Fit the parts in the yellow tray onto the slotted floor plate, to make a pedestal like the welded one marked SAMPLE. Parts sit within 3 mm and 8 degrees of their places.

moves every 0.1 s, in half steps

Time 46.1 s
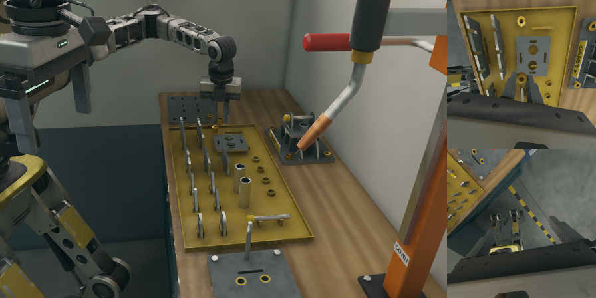C530 R448569373500600500473500404110e380530354 L501640530502599510599499490020e446583573

L440500629506502501500
L438500627506500501500
L438500627506500501500
L440500627506500499500
L440500627506500499500e400532507
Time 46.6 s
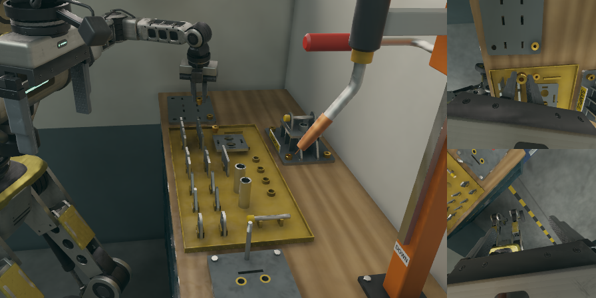C530 R448569373500600500473500404110e380530354 L484640565502599514599499489020e415591583

L438500627506500501500
L440502627506502501500
L440502627
L439502625506500499500
L444514616e452510490
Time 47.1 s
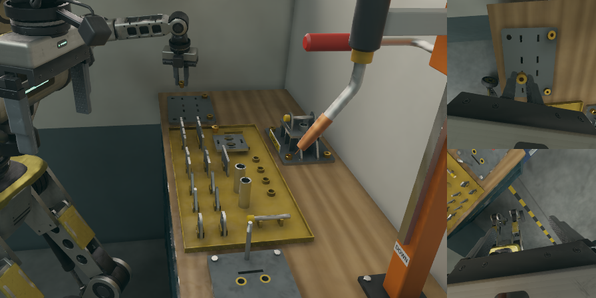C530 R448569373500600500473500404110e380529354 L467640599502598519599500488020e395595581

L452534601e469510492
L465554573502500500500e483514494
L479570543
L492566519
L499546506
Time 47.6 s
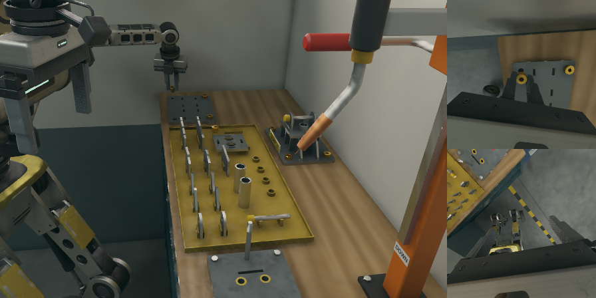C530 R448569373500600500473500404110e380530354 L459655617502598520599500488020e390598580

L500524502
L502508500
hold
L502500498
hold
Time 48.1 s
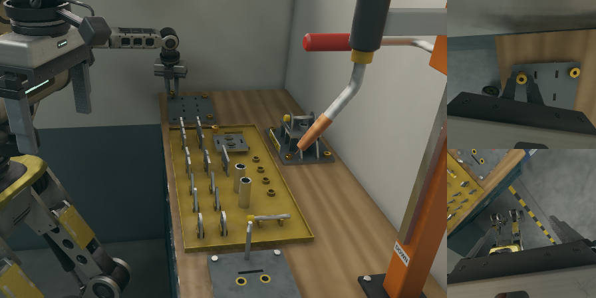C530 R448569373500600500473500404110e380530354 L459658617503598520599500488020e390599580

L500502500
L501504504
L501508504
L500508502
L500506498
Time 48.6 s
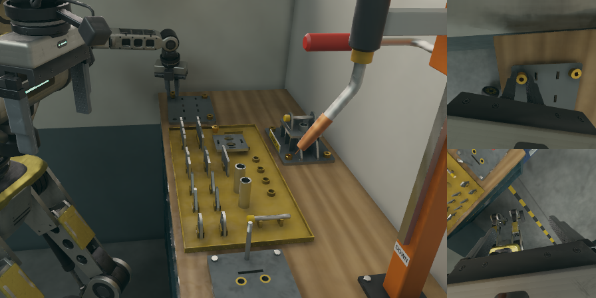C530 R448569373500600500473500404110e380530354 L459659617503598520599500488020e390599580

L499504494
L499504496494500501500
L500504500484500502500
L500506502478500503500
L500506502478500503500
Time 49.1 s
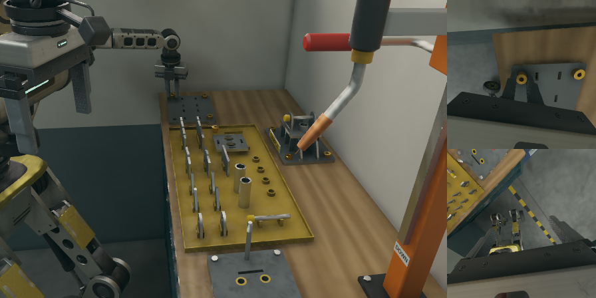C530 R448569373500600500473500404110e380530354 L459661617501599510599500488020e393599581

L500504502480500503500
L502506502488500502500
L500506500
L500504500
hold
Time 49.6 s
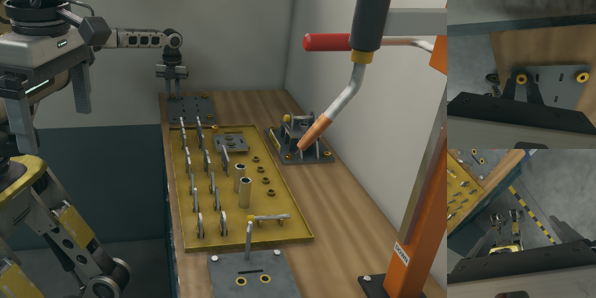C530 R448569373500600500473500404110e380530354 L459662617500600501599500488020e396599581

hold
L500500500500500500522
hold
hold
hold
L500496500
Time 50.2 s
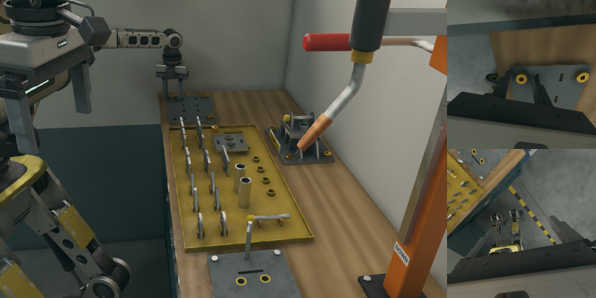C530 R448569373500600500473500404110e380530354 L459662617500600501599500488042e396599581

L500482500
L500464500500502500500
L505450493500510500500
L512448480500518500500e502496502
L524468465500534500500
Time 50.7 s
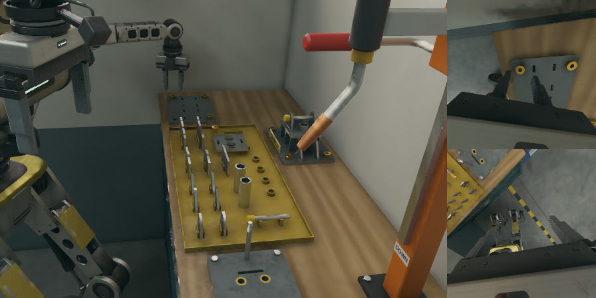C530 R448569373500600500473500404110e380530354 L459653616500600501599500483042e396597581

L532490454500550500500
L537498445500566500500
L541500438498578500500
L542500436500586502500e523498503
L542500436500588500500e525498503
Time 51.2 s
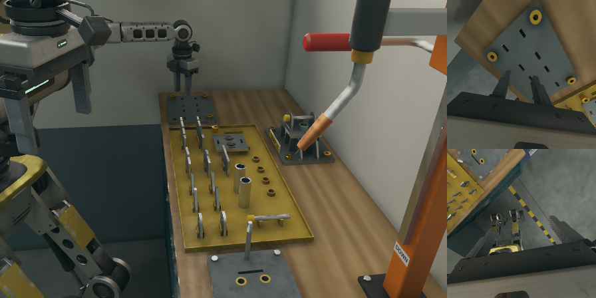C530 R448569373500600500473500404110e380530354 L470651600500600501566500425042e400596582

L542500436498588500500e527496503
L540500436500590500500
L542500436500590500500
L542500436500590500500
L542500436500590500500
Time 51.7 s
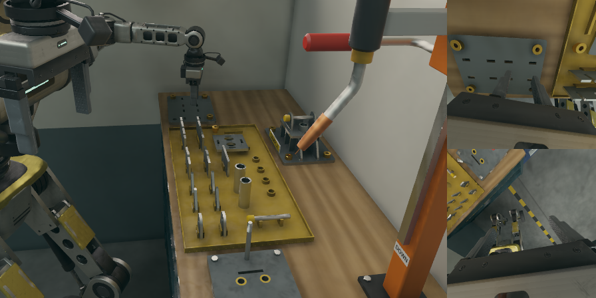C530 R448569373500600500473500404110e380529354 L482651582500600500487500401042e409593583

L540500436498588500500e546492498
L542500436498586500500e548496496
L542500436500584500500
L542500436500572500500
L539500439500556500500
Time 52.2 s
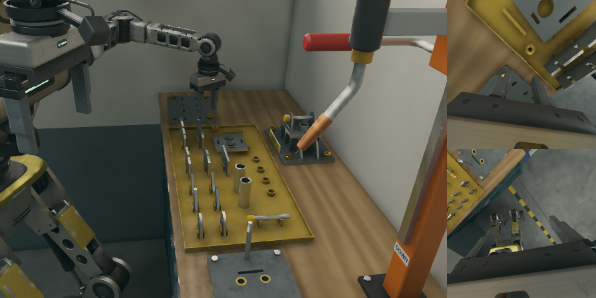C530 R448569373500600500473500404110e380529354 L492651567500600500424500435042e423590582

L534498449500540498500
L525500460500526498500
L515506476500512500500
L509512489
L503518496
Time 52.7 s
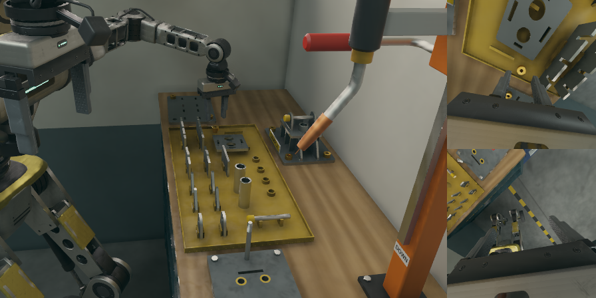C530 R448569373500600500473500404110e380529354 L499652556500600500409500458042e432587580

L500520500
hold
L500504500
L500500500
hold
L500502500
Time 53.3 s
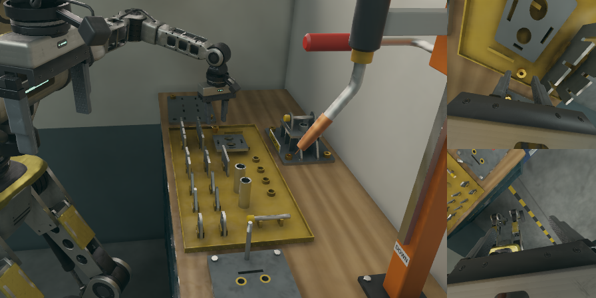C530 R448569373500600500473500404110e380529354 L499655555500600500409500458042e432587579

L500512500
L500522500
L500528500
L500530500
L500518500
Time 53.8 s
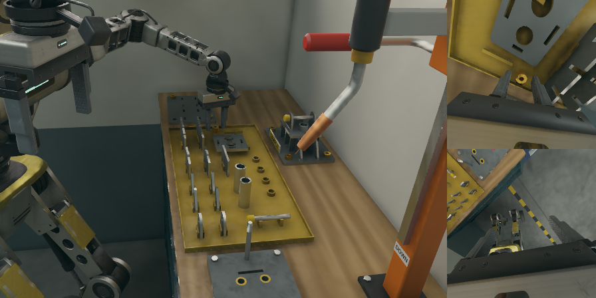C530 R448569373500600500473500404110e380529354 L499661555500600500409500458042e433588579

hold
hold
L500500500500500500460
L500500500500500500460
L500500500500500500475
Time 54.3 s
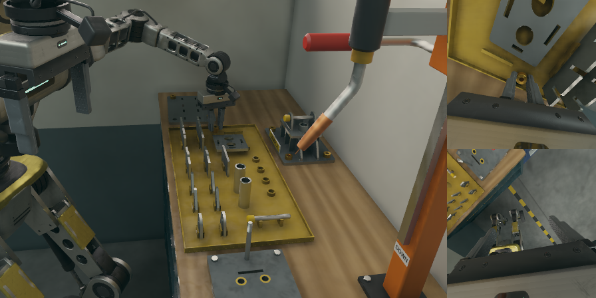C530 R448569373500600500473500404110e380529354 L499661555500600500409500458020e433588579

hold
L500496500
L500480500
L498460500
L491434505502500502500
L477422513506502503500
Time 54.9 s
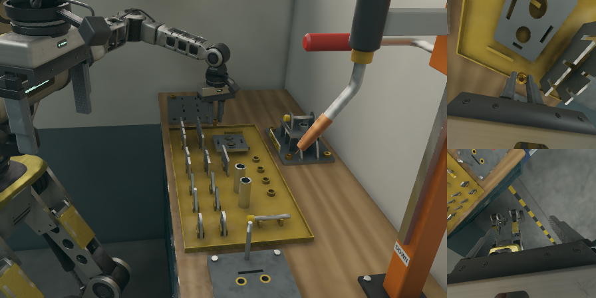C530 R448569373500600500473500404110e380529354 L498653556500600501409500458020e431587580

L451442526513502506500
L425468542517504508500e441520512
L402488553519504510500e415528515
L390502556517502510500e401528511
L401516549511502507500e407524502
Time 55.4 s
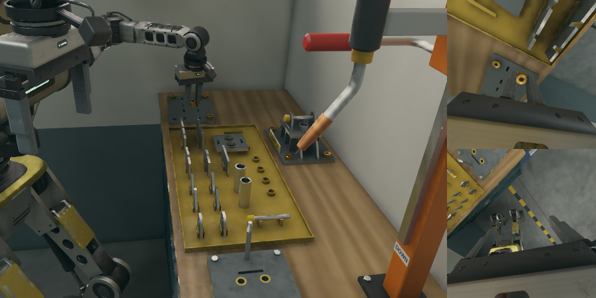C530 R448569373500600500473500404110e380530354 L477644567494599516408501460020e412593583

L424532538506502503500
L453550524
L475558511
L490548503
L496530501
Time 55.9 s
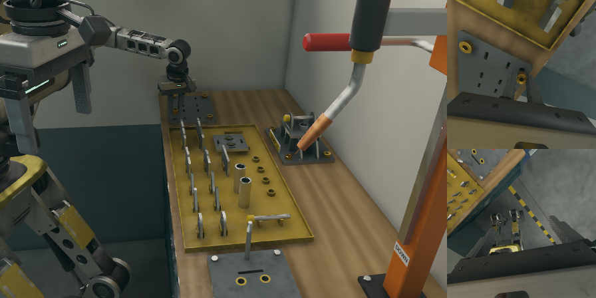C530 R448569373500600500473500404110e380530354 L465656573492598519408500461020e400594582

L500514500
hold
hold
hold
L500502500
L498504502
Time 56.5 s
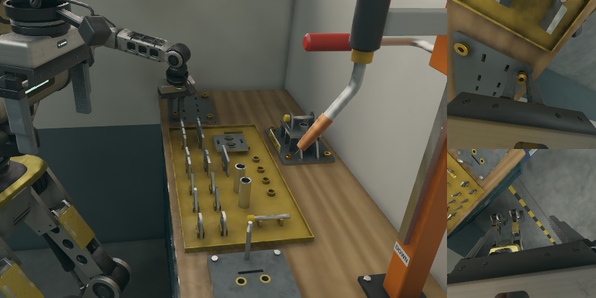C530 R448569373500600500473500404110e380530354 L465658573493598518408500461020e400594582

L499508504
L500508502
L502506498
L501504496
L501502496494500499500e494508499
